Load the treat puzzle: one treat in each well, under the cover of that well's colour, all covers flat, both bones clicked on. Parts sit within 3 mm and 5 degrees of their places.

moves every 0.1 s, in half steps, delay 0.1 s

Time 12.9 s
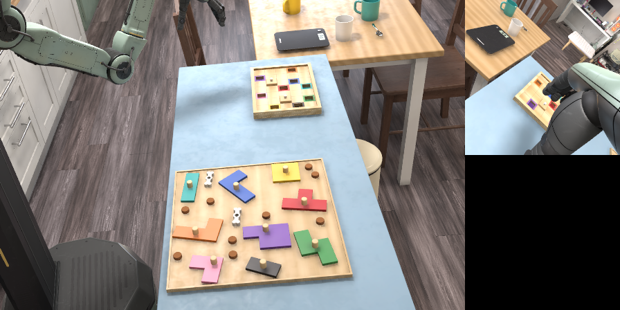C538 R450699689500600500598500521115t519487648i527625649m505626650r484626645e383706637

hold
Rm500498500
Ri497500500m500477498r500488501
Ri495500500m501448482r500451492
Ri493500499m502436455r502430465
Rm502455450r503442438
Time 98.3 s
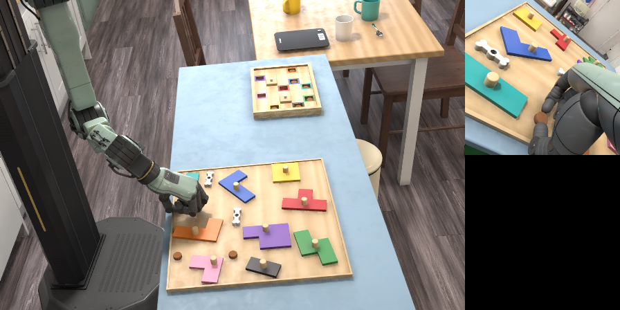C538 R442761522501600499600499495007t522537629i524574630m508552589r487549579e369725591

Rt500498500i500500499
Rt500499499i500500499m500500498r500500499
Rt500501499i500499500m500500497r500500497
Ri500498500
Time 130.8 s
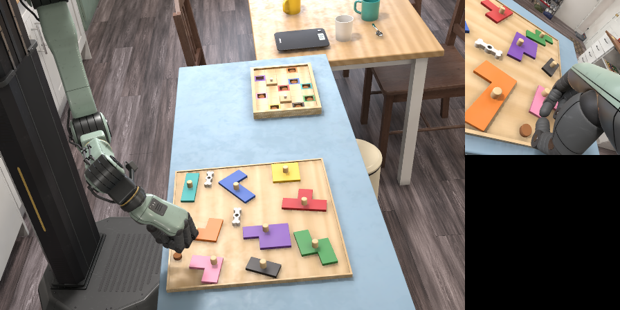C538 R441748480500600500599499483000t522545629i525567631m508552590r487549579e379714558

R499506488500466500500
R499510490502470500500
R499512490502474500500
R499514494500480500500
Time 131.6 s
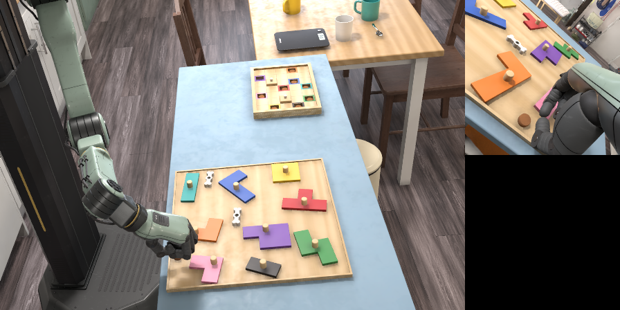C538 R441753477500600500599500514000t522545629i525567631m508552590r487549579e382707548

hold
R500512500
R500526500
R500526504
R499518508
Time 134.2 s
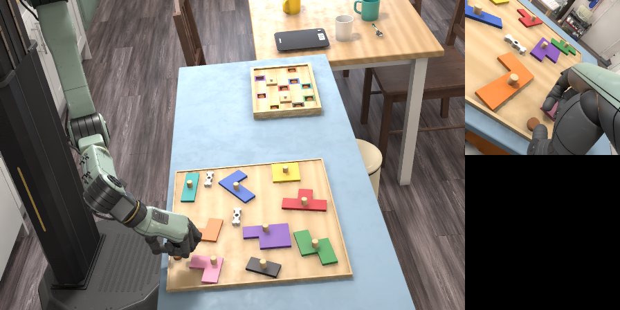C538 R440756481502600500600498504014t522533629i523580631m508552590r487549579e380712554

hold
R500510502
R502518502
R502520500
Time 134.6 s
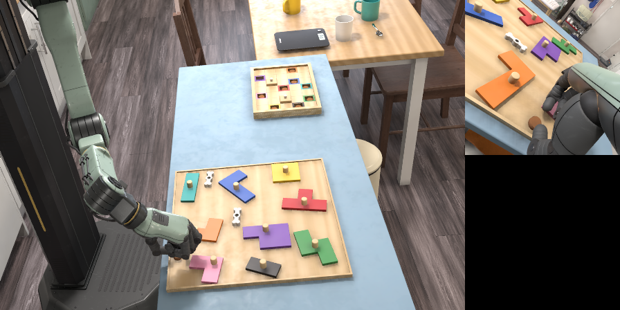C538 R440757481502600500600498504014t522533629i523580631m508552590r487549579e379712554

R500516500
hold
R500502500
hold
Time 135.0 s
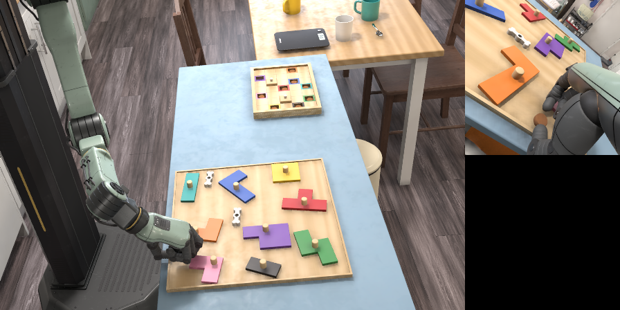C538 R440760481502600500600498504014t522533629i523580631m508552590r487549579e379712555

hold
Rt500502500i500498500
Rt500505500i500495500
hold
Ri501495500
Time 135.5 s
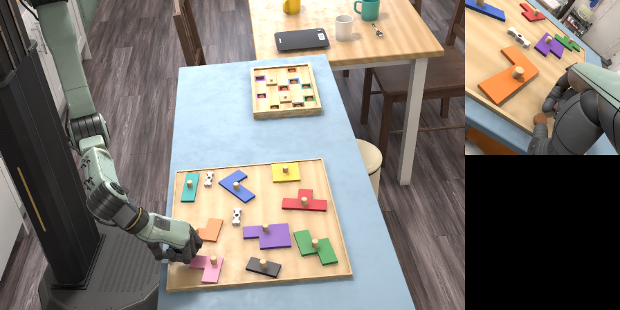C538 R440760481502600500600498504008t522537629i523576631m508552590r487549579e379712555

Ri501495500
Rt500501500i501495500
Rt500497500i500499500
Rt500499499i500500499m500500498r500500499
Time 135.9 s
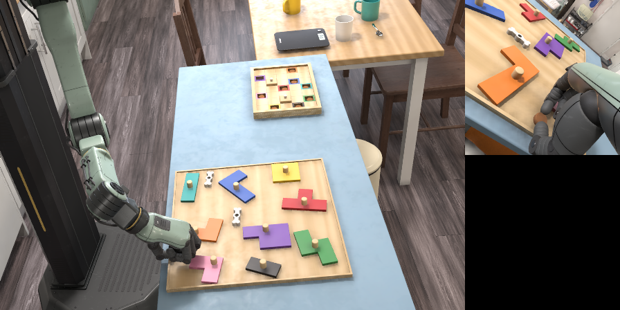C538 R441760481502600500600498504006t522537629i524572631m508552590r487549579e379712555

Rt500501499i500498499m500500497r500500497
Rm500500497
Rm500500497r500500498
Rr500500499
Rr500500499
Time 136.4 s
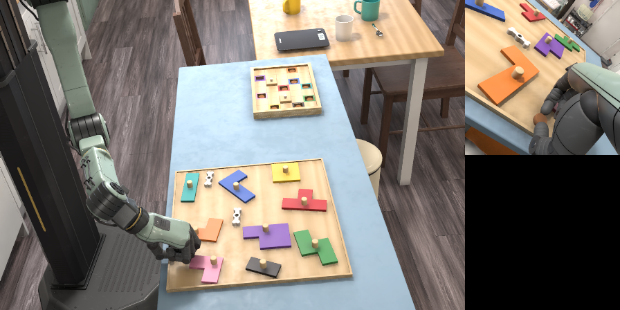C538 R440760481502600500600498504005t522537628i524571631m508552585r487549576e379712555

Ri500498499
R500498500t500502500
R500482500
R500462504
R503444516500498498500
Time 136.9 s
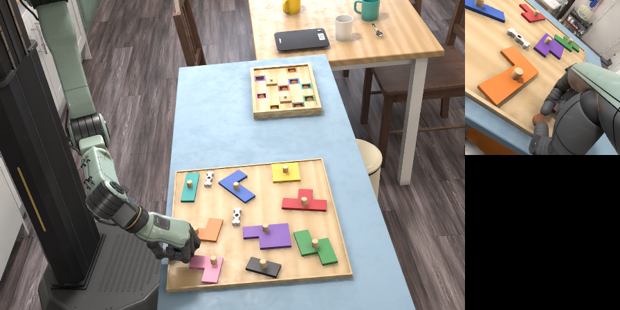C538 R441756481502600500600498504004t522538629i524570630m508552585r487549576e379712555

R509434531500494500500
R517442555502488500500
R523458576502484500500
R526476590502482500500
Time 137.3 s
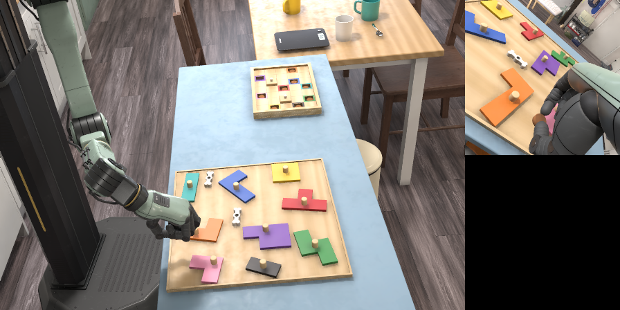C538 R443744490503600500599497510004t522538629i524570630m508552585r487549576e380714559

R528490596502480502500
R529496600502478502500
R529500600502478500500
R529502600502480500500
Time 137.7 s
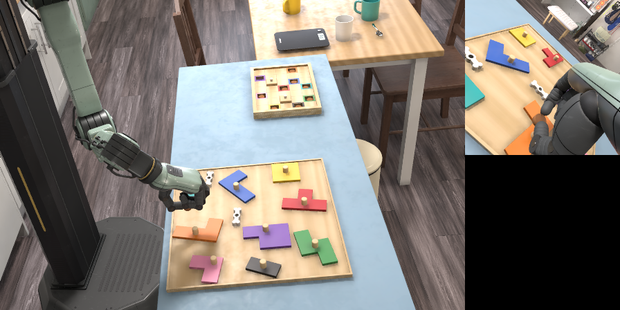C538 R449742512502600500597498525004t522538629i524570630m508552585r487549576e381718570

R531500602502480500500
R531500602502478500500
R529502602502478500500
R529502600502480500500
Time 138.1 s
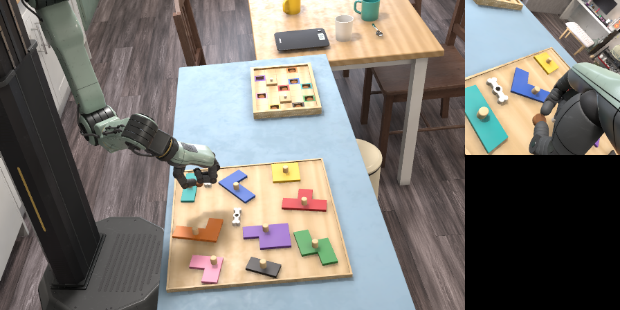C538 R455742534502600500591499541004t522538629i524570630m508552585r487549576e381722580

R529500600502480500500
R529500600502478500500
R529500600502478500500
R529500600502480498500
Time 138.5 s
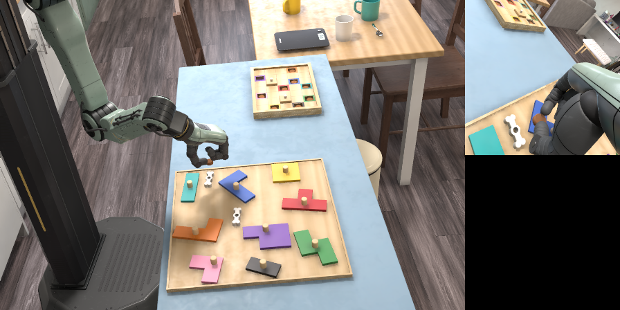C538 R461742557501600500584499555004t522538629i524570630m508552585r487549576e380723587

R529502600502480498500
R531500600502480500500
R531500602504480500500
R529502600504480500500
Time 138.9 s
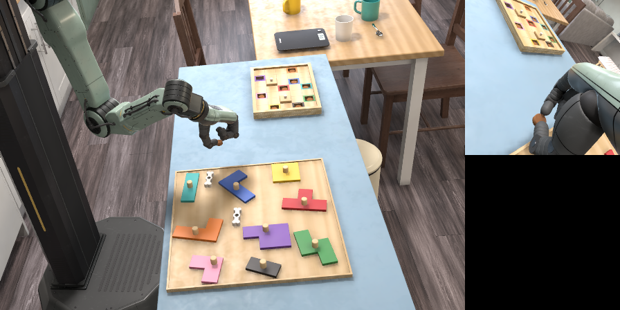C538 R468742579501600500574499567004t522538629i524570630m508552585r487549576e381724593

R529502600502478500500
R529500600502480498500
R531500600502480498500
R531500600502480500500
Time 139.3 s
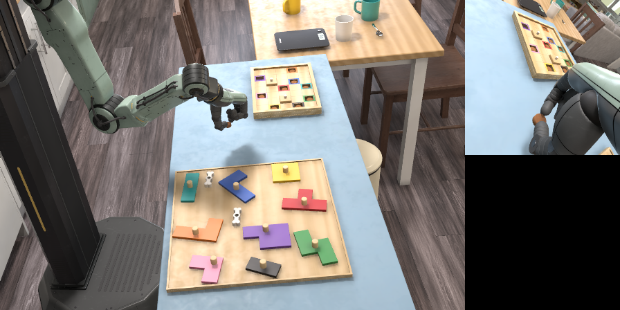C538 R474742602501600501563499578004t522538629i524570630m508552585r487549576e385723597

R531500600502480500500
R531500602502480498500
R531498600502480498500
R529500600502478500500
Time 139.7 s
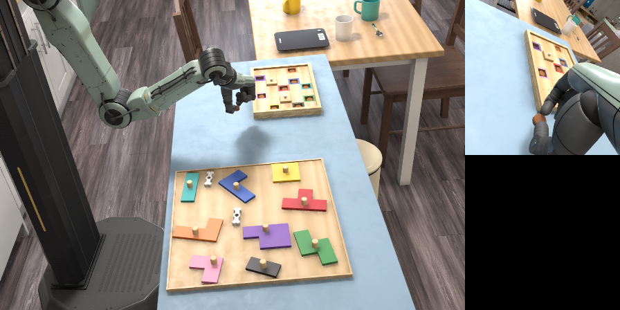C538 R480742624501600501549499587004t522538629i524570630m508552585r487549576e393721601

R531500600502478500500
R531500602504480498500
R531498600504480498500
R529498600502480500500
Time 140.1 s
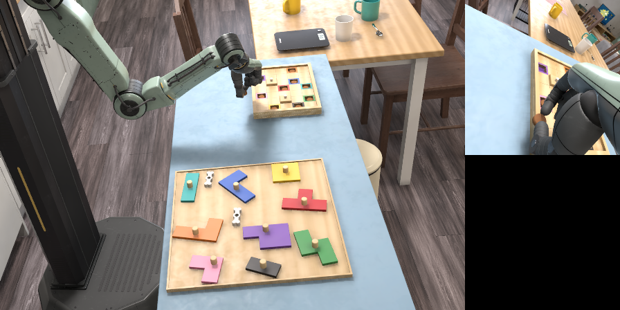C538 R486742647500600501535499594004t522538629i524570630m508552585r487549576e403717608

R529500600502480500500
R531502600502480498500i500499500
R531504598502480498500
R528510592502482498500t500502499
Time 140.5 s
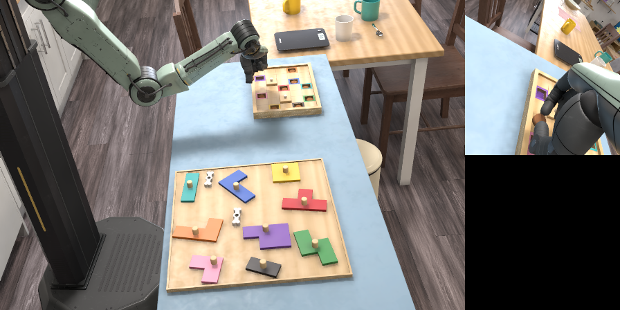C538 R492742669500600501519499598004t522539629i524570630m508552585r487549576e414710618

R528518586502484498500i500498500
R522532572502486498500
R517542557502488500500
R511542533
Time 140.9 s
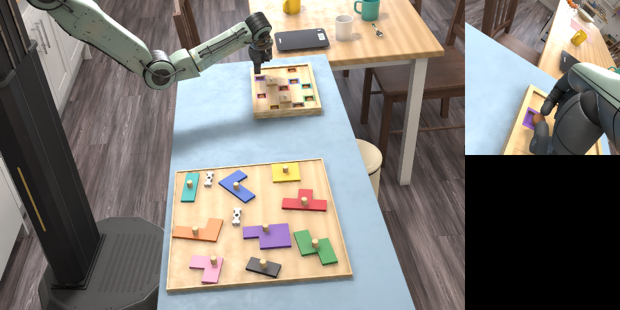C538 R497748687499600501507499600003t522539628i524570631m508552585r487549576e422703626

R505534514502498498500
R502520502
hold
hold
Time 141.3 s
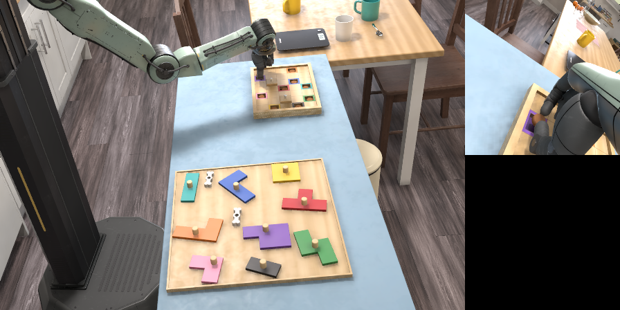C538 R498754690500600502505498600003t522539628i524570631m508552585r487549576e422702627

hold
R500508500
R500516500
R500516498
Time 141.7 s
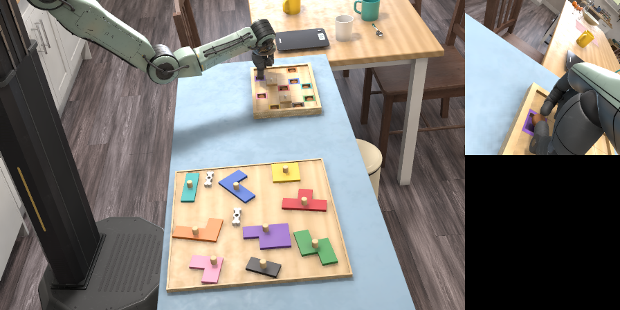C538 R498755690500600502505498600003t522539628i524570631m508552585r487549576e422702627

R500512498
R500508500500500498500
hold
hold
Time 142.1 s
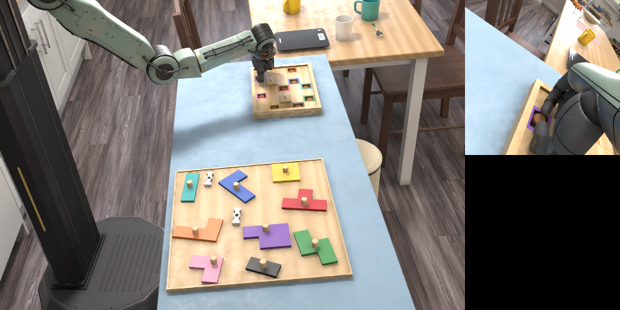C538 R499758690501600502505498600003t522539628i524570631m508552585r487549576e422703627

hold
Rt500501500
Ri500499500
Rt500499500i500501500
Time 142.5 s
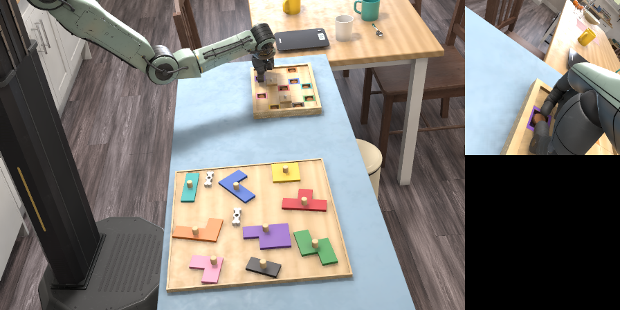C538 R499758690501600502505498600003t522539629i524570631m508552585r487549576e422703627

hold
Rt500498500i500502500
Rt500496500i499506500m500500502r500500502
Rt500493500i499509499m500500503r500500503
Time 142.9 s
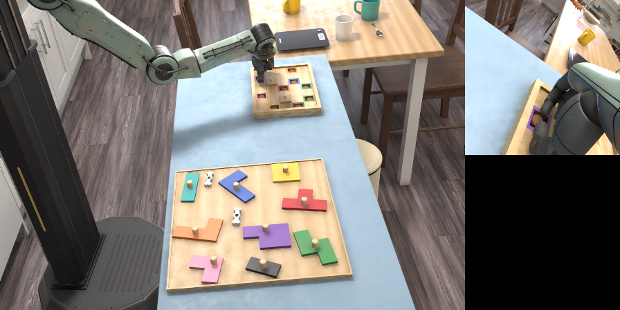C538 R499758690501600502505498600007t522537628i524573631m508552585r487549576e422703627

Rt500495500i499507499
Rt500498500m500500502r500500502
Rt500501500m500500502
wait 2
R500486500
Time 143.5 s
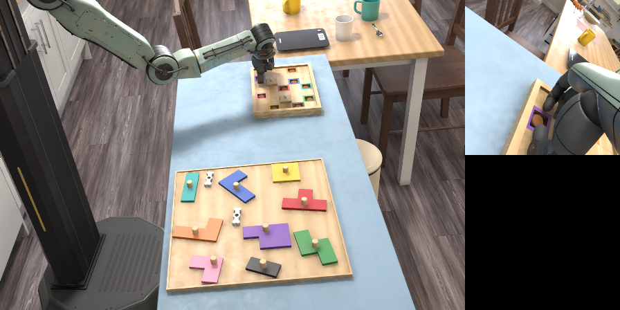C538 R499758690501600502505498600014t522533628i523580630m508552589r487549579e422703627

R502468498
R509452489500504502500
R518442480500506502500
R535450463498512500500
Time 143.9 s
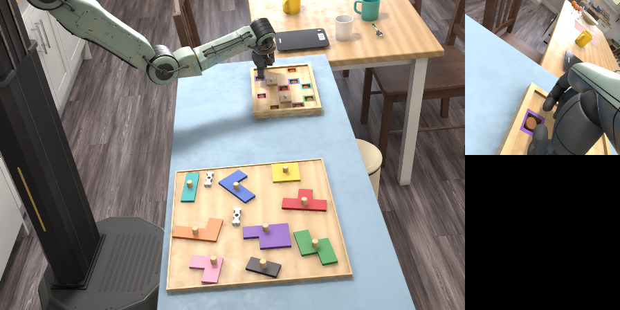C538 R500750688500600502507498600014t522533628i523580630m508552589r487549579e423702626

R550466449498516500500
R557484441498518502500
R557500439498520502500
R555510443498520500500
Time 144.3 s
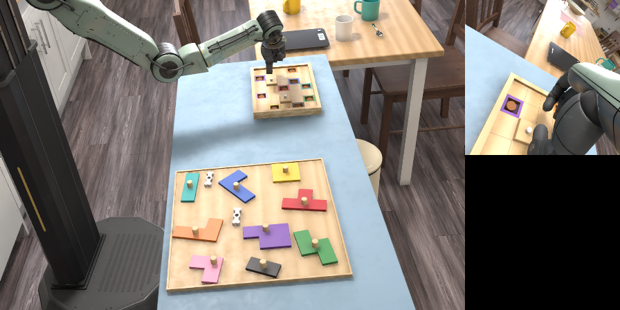C538 R511744677500600501519499598014t522533628i523580630m508552589r487549579e429698622

R546516452498516498500
R529520469500510498500
R513522485
R503514494
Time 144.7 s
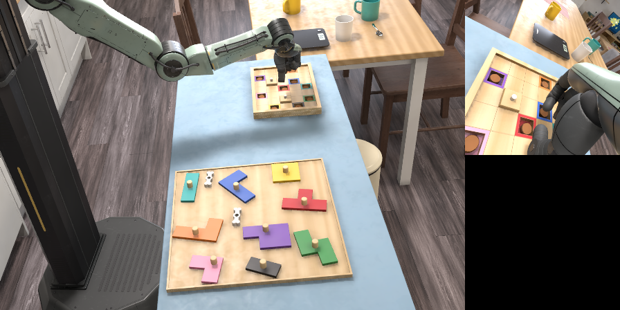C538 R520748668500600501529500596014t522533628i523580630m508552589r487549579e432696619

hold
hold
R500500502498502500500
R500500502
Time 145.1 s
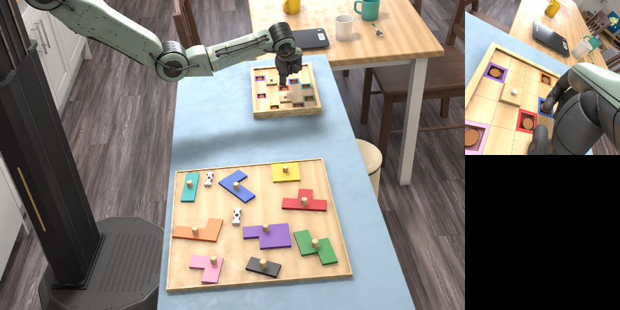C538 R520749668500600500529500596014t522533628i523580630m508552589r487549579e432696619

R500498500500500500500
hold
Rt515507503i499509504m499500507r500499502
Rt543527500i500540511m498513537r500499519
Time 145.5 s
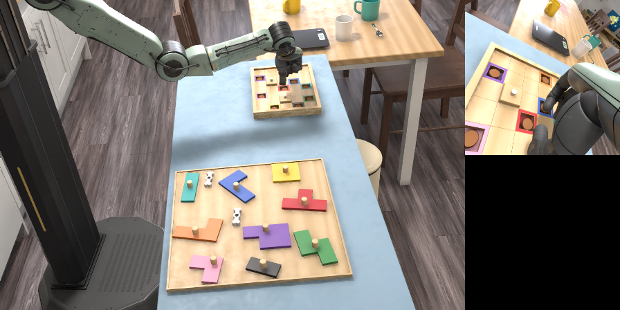C538 R520748668500600500530500595014t523534628i523580631m508552590r487549579e432696619

Rt555548487i502567502m497564560r496531556
Rt542563469i507574481m498616532r492592555
Rt508564460i510549475m500614490r492616518
R500500500t489545468i510522483r496586483
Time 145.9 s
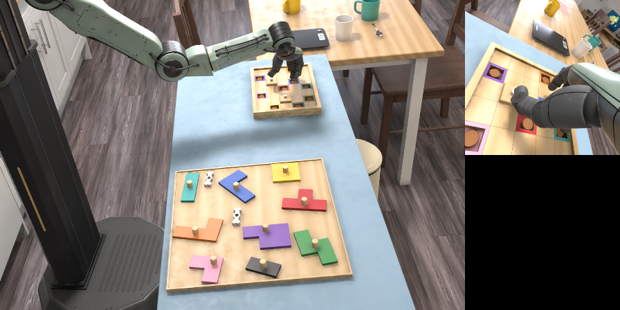C538 R520749668500600500530500595043t585601603i528664623m505662640r479633643e432696619

Rt491521482i506504497m501513490
Rt494504499i499491509m500491508r499511490
Rt496484512i490457530m499444525r500479513
Rt486466518i488420533m500395501r504416517
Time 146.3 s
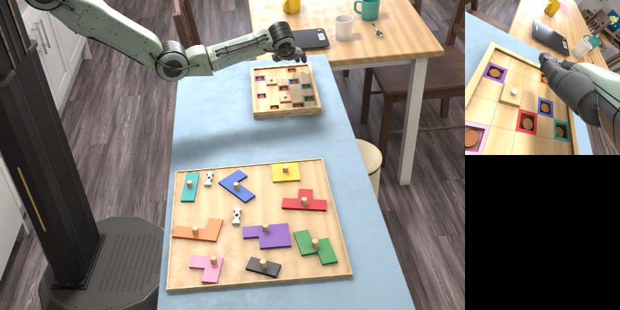C538 R520749668500600500530500595027t573621589i532663625m506671634r478668622e432696619

Rt473451511i494407519m502393456r508386477
Rt463448497i499433502m503437446r508414444
Rt471464492i501470496r504467446
Rt485482494m501497491
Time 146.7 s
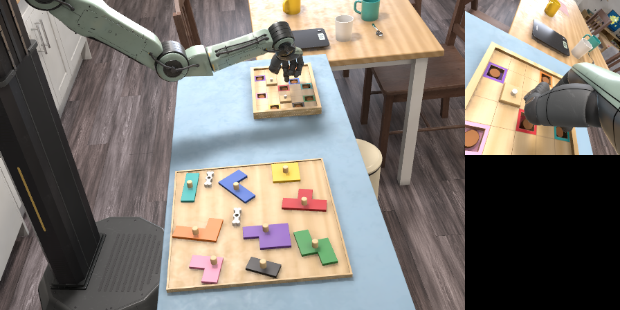C538 R520749668500600500530500595000t540565602i522565651m507554599r486549595e432696619

Rt493497497i501495499m500499493r500500491
Rt498498498i500496499m500500494
R500508500t498499499i500497499r500500498
R500516500
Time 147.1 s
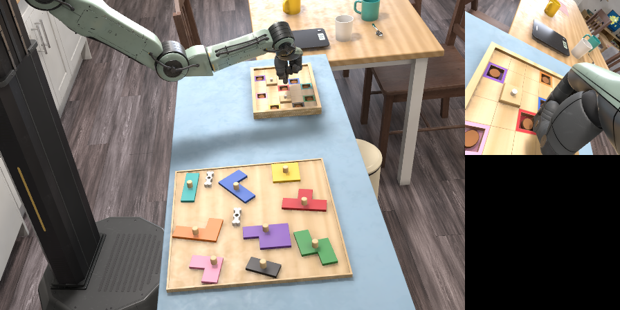C538 R520749668500600500530500595000t529553597i523559649m508553590r486549580e432696619

R498518500t498500500
R500518500
R500516500
R500510500
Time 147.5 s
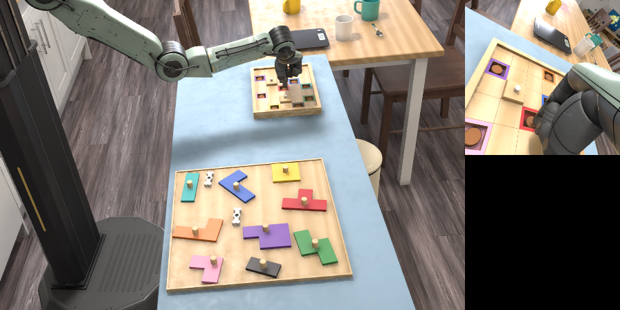C538 R520753668500600500530500595000t528553597i523557649m508553590r486549580e432696619

hold
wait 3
R500502500
hold
hold
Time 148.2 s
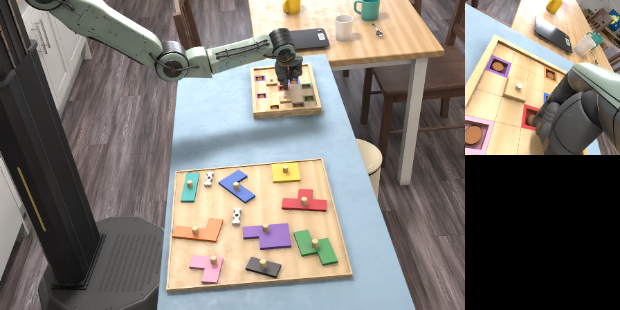C538 R520754668500600500530500595000t528553597i523557649m508553590r486549580e432696619

R498500500
R496500502
R496500502
R496500502
hold
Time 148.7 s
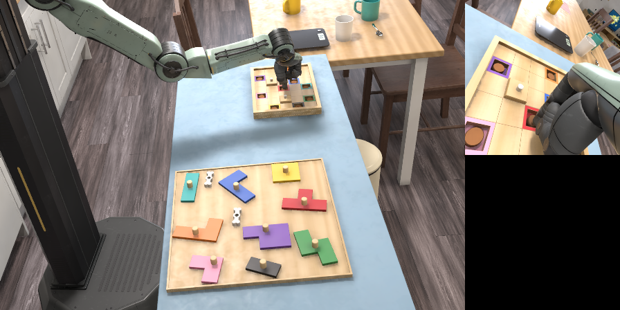C538 R519754668500600500530500595000t528553597i523557649m508553590r486549580e431697619

hold
hold
R500488500
R502478500i500501500
R510476497
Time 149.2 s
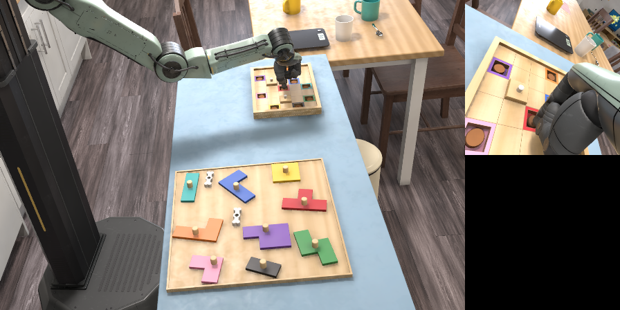C538 R519752668500600500530500595000t527553597i523557649m508553590r486549580e431697619

R519482492
R523490492
R523496492
hold
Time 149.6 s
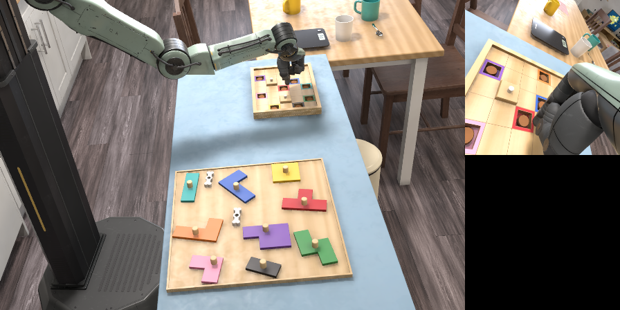C538 R523749667500600500530500595000t527552597i523556649m508553590r486549580e436692619

hold
hold
R500500500
hold
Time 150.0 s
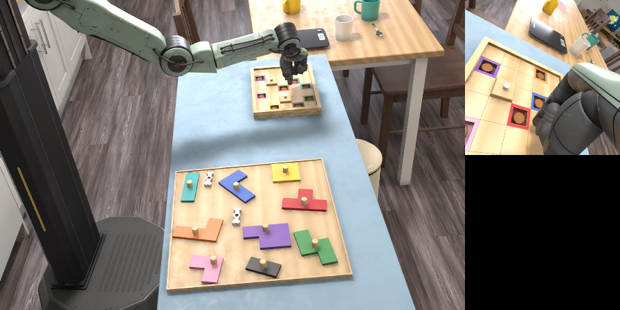C538 R524749667500600500530500595000t527552597i523556649m508553590r486549580e436692619

R502498500
R502486500500502500500
R504474502500506500500
R512476501500516500500
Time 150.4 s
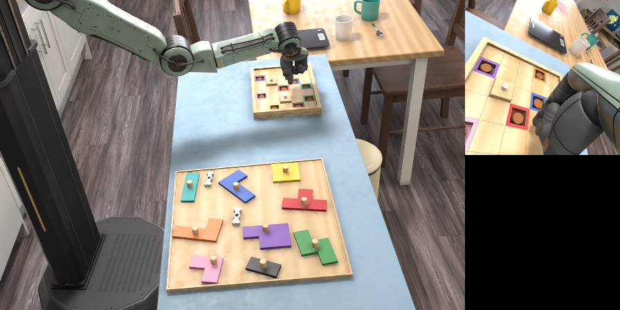C538 R525747667500600500531500595000t527552597i523556649m508553590r486549580e436692619

R522488502500528500500
R528496502500534500500
R530498501500534500500
R528500502500534498500
